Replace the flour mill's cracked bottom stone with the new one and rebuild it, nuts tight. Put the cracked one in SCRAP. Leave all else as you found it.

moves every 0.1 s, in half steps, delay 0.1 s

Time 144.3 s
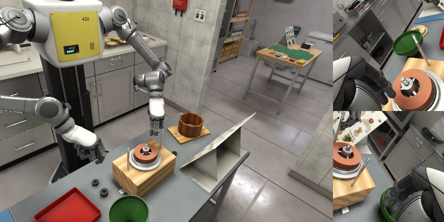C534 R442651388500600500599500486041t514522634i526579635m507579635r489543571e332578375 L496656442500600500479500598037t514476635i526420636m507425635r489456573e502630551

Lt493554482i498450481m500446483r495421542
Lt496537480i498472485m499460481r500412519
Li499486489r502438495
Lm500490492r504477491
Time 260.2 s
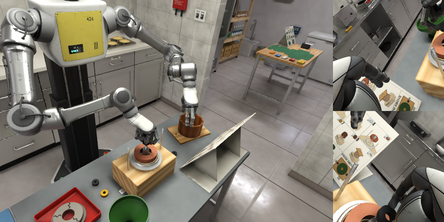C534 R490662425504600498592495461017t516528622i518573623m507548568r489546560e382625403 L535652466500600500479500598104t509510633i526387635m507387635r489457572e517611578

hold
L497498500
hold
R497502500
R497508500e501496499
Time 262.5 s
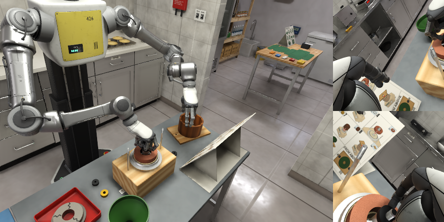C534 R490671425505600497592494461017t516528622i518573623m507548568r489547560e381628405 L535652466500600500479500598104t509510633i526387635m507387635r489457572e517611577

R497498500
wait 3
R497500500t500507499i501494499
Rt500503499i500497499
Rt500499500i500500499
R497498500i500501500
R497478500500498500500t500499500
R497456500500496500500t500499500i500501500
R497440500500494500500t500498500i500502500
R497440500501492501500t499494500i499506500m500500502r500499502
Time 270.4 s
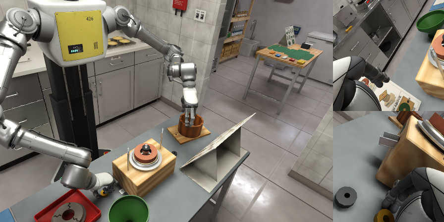C534 R448713396500600501574500567038t514524634i525578635m507578635r489544571e361612389 L535651466500600500479500598104t509510633i526387635m507387635r489457572e517611577

hold
Rt500501500i500498500m500499500
Rt501505500i500495500m500495500
R499498501499502499500
Rt501504500i500495500m500495500
R497498500500500500500t500499500i500495500m500495500
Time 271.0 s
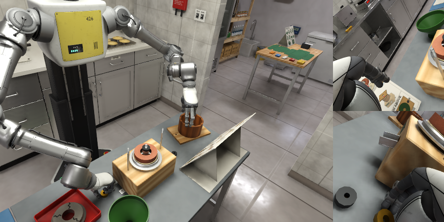C534 R448713396500600500575500567030t515527634i525574636m507574635r489544571e361612389 L535652466500600500479500598104t509510633i526387635m507387635r489457572e517611577

Rt500502499i500498499m500499499
Rt501512497i499496498m500496498r500500498
Rt502521495i499493498m500494497r500500497
Rt502522494i499491498m500492497r500500497
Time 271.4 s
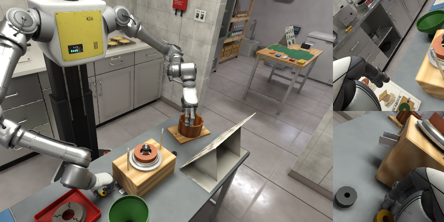C534 R448713395500600500575500567028t515528634i525572635m507572635r489544571e361613389 L535651466500600500479500598104t509510633i526387635m507387635r489457572e517611578

Rt502520495i499490498m499491497r500500497
R499492501t501519495i499489497m499490497r500500497
R499470501t501519495r500500497
R499446501500498500500t501519494i498489497r500501497
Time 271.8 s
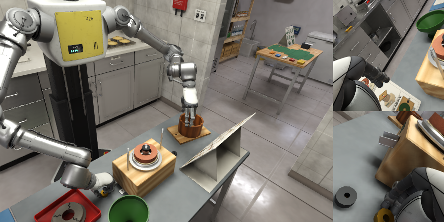C534 R448713395500600500575500567026t515530634i526572635m506572635r489544566e360612389 L535651466500600500479500598104t509510633i526387635m507387635r489457572e517611577

R500424506500488500500t501520494r500501497e495454474
R500412511500476500500t501520494r500501497e502448473
R501404521500462500500t501520494r500501497e515448475
R505402531501454501500t501520494
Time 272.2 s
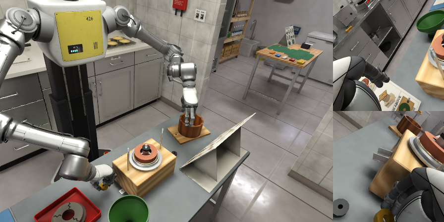C534 R448699396500600500569500573025t515530634i526572635m506571635r489545563e358603384 L535651466500600500479500598104t509510633i526387635m507387635r489457572e517611578

R510404540501446501500t501520494r500501499
R514410550501440501500t501520494r500501499
R521414557501436501500t501520494
R529418560501434501500t501520494
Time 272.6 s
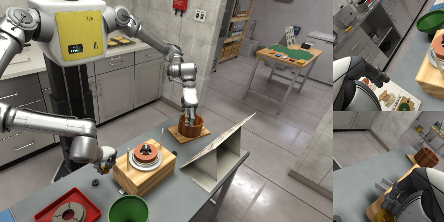C534 R450679404501600500537500593025t515530634i525572635m506571635r489546560e363594380 L535651466500600500479500598104t509510633i526387635m507387635r489457572e517611578

R539424562501432501500t501520494e600470507
R548428562501432501500t501520494
R558434558500434503500t501520494
R568440552500434503500t501520494
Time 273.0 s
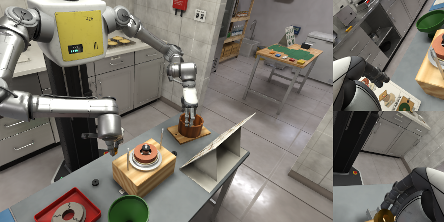C534 R458664416501600500490500600025t515530634i525572635m506571635r489547560e381588381 L535652466500600500479500598104t509510633i526387635m507387635r489457572e517611577

R578448545500438503500t501520494
R585456535501442501500t500520494
R594472521500446500500t500520494e637478585
R592488510500454500500t500520494
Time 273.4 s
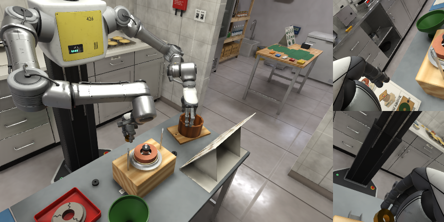C534 R474653425500600500448500585025t515530634i525572635m506571635r489547560e407584391 L535652466500600500479500598104t509510633i526387635m507387635r489457572e517611578

R574508502497464500500t500520494
R545526499497476500500t500520494
R520532498499486499500t500520494
R501528499t500520494
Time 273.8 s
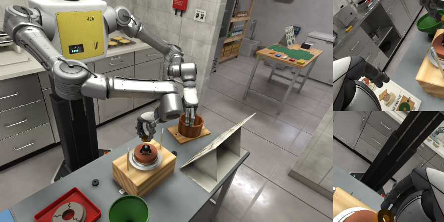C534 R490654425499600500427499569025t515530634i525572635m506571635r489547560e428582408 L535652466500600500479500598104t509510633i526387635m507387635r489457572e517611578

R494516500t500520494
R496504501t500520494
Rt500520494
Rt500519494
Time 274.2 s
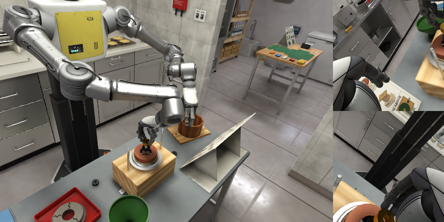C534 R490659425500600500426499567025t515530634i525572635m506571635r489547560e429585411 L535651466500600500479500598104t509510633i526387635m507387635r489457572e517611577

R497498500t500519494
R496502498t500520494
R494506500t499519494
R496510501t499519494
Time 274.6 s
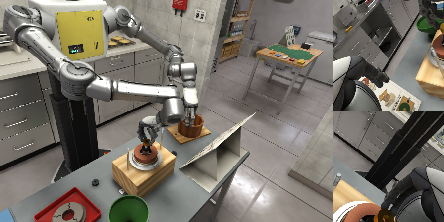C534 R491659425500600500426500567025t515530634i525572635m506571635r489547560e429585411 L535652466500600500479500598104t509510633i526387635m507387635r489457572e517611578

R497510500t499519494
R497510500t499519494m501490496
R494508500t499519494
R496510501t499519494
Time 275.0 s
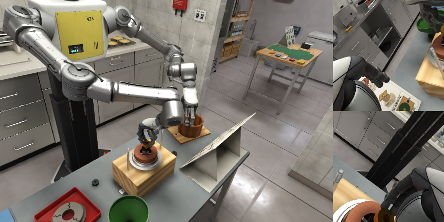C534 R491661425499600500426499567025t515530634i526572635m506571635r489547560e430586412 L535651466500600500479500598104t509510633i526387635m507387635r489457572e517611578

R496508501t499520494
Rt499520494
Rt499520494
Rt499520494
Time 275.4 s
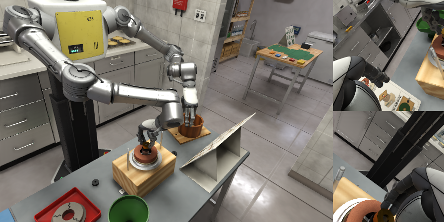C534 R491663425500600500426500567026t515530634i526572635m507571635r489547560e430587413 L535652466500600500479500598104t509510633i526387635m507387635r489457572e517611578

Rt499520494
Rt499520494
R497498500499502499500t499520494
R497498500499504499500t499520494
R497498500501508499500t499519494
R497498500501522499500t499519494
R497498500500546500500t499520494e477500475
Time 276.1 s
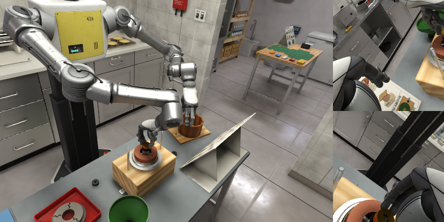C534 R491663425500600500428500569026t515530634i526572635m507572635r489547560e429587412 L535651466500600500479500598104t509510633i526387635m507387635r489457572e517611578

R496498498499574499500t499520494
R496498498500600497500t499519494
R494498500501600499500t499519494e416514431
R494498500504574499500t499520494m499491497
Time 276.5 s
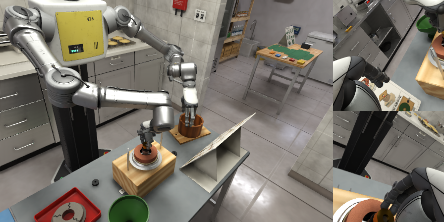C534 R490663425500600499469501595026t515530634i526572635m508571635r489547560e418589402 L535652466500600500479500598104t509510633i526387635m507387635r489457572e517611577

R496498501501552499500t499520494
R496498501501542499500t499520494
R496498501501540499500t499520494
R496498501501540499500t499520494
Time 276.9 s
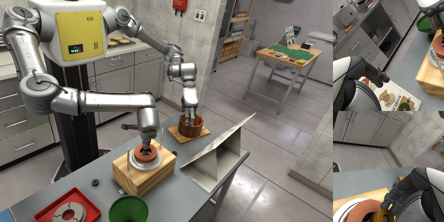C534 R490663425500600500513501599026t515530634i526571635m507571635r489547560e407590393 L535652466500600500479500598104t509510633i526387635m507387635r489457572e517611578

R496498501500540497500t499520494e468498481
R496498501500536497500t499520494
R496498501500532500500t499520494
R497498500500532500500t499520494
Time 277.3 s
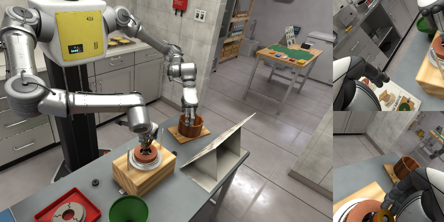C534 R490663425500600500540500592026t515529634i526571635m507571635r489547560e399590389 L535651466500600500479500598104t509510633i526387635m507387635r489457572e517611578

R496498501500532500500t499520494
R496498501500532497500t499520494
R496498501500530497500t499520494
R496498501500532500500t499520494
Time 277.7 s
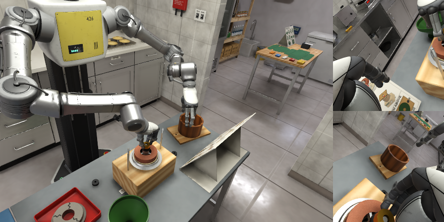C534 R490663425500600500560500580026t515529634i526571635m507571635r489547560e394590386 L535652466500600500479500598104t509510633i526387635m507387635r489457572e517611578

R496500501499552501500t499520494e467534500
R496500501500578500500t499520494e449572510
R494498503500586497500t499520494
R496498501500570497500t499520494
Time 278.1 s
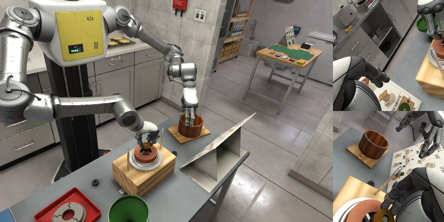C534 R490663425499600500586501551026t515530634i526571635m507571635r489547560e387597386 L535652466500600500479500598104t509510633i526387635m507387635r489457572e517611578

R497498503499552499500t499520494m500490496
R497498503499542499500t499520494
R497498503499540499500t499520494
R497498503500540500500t499520494
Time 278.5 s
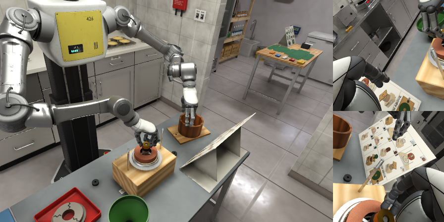C534 R490663425500600500599500511026t515530634i526571635m507571635r489547560e382610391 L535652466500600500479500598104t509510633i526387635m507387635r489457572e517611578

R497498503499554501500t499520494
R497500503499584501500t499520494
R497500503499610501500t499520494e548572584
R497498506499622501500t499520494e571556590
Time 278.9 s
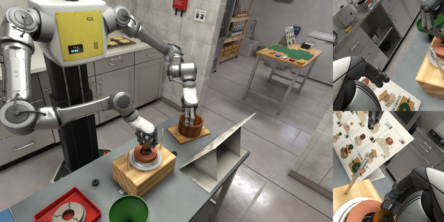C534 R490663425500600501595500469026t515530634i526571635m507571635r489547560e383621399 L535652466500600500479500598104t509510633i526387635m507387635r489457572e517611578

R497498506497606500500t499520494e573534577
R497498506496560501500t499520494
Rt499519494
Rt499519494
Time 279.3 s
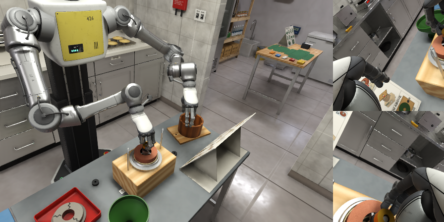C534 R490663426501600500554500416026t515530634i526572635m507572635r489547560e394629414 L535652466500600500479500598104t509510633i526387635m507387635r489457572e517611577

Rt499519494
R497498503t499512497i499493498m500494498
R497498503501498501500t500502500i500499500m500499500
R497498503501496501500t500499500i500501500m500501500
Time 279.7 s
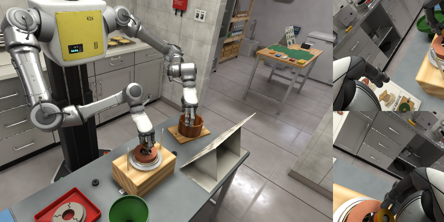C534 R490663426501600500553499415026t515530634i526572635m507572635r489547560e395629414 L535652466500600500479500598104t509510633i526387635m507387635r489457572e517611578

R497498503500490500500
R497500503500476500500t500499500
R497500500499448501500t500499500i500501500m500500499
R496498498499420501500t500497500i500503500m500502500e454458431
